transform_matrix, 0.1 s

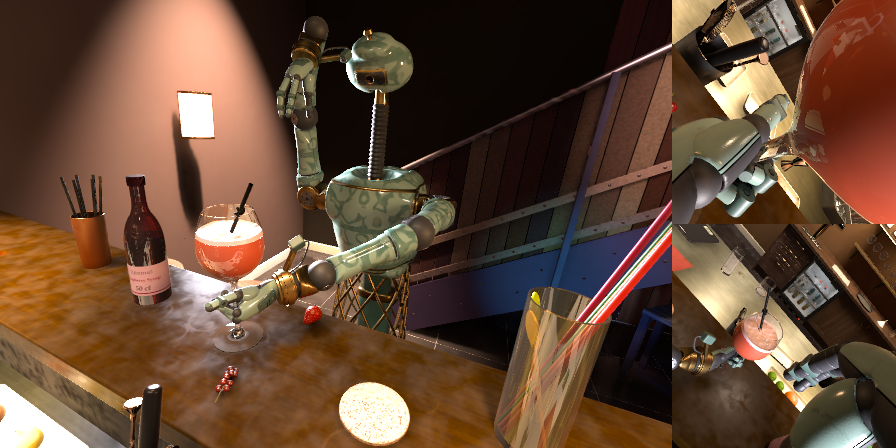R 311 -110 397, 0 0 -100, 100 0 0, 81, tips 13 -10 103, 18 89 104, 3 90 105. L 589 -123 108, 29 -94 17, -87 -18 45, 0, tips 53 -81 67, 19 -39 53, 4 -38 45. Camera 934 243 388, -88 -36 -31, -39 92 5
right matrix: 0.000 1.000 -0.001 0.311 1.000 0.000 0.000 -0.110 0.000 -0.001 -1.000 0.397; gripper: 0.081; thumb: 0.013 -0.010 0.103; index: 0.018 0.089 0.104; middle: 0.003 0.090 0.105
left matrix: 0.394 -0.872 0.289 0.589 0.284 -0.184 -0.941 -0.123 0.874 0.453 0.175 0.108; gripper: 0.000; thumb: 0.053 -0.081 0.067; index: 0.019 -0.039 0.053; middle: 0.004 -0.038 0.045

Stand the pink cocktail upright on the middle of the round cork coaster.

right matrix: 0.000 1.000 -0.001 0.311 1.000 0.000 -0.001 -0.110 -0.001 -0.001 -1.000 0.397
left matrix: 0.400 -0.872 0.282 0.591 0.274 -0.179 -0.945 -0.097 0.874 0.455 0.168 0.114; thumb: 0.054 -0.080 0.067; index: 0.019 -0.040 0.048; middle: 0.004 -0.041 0.043
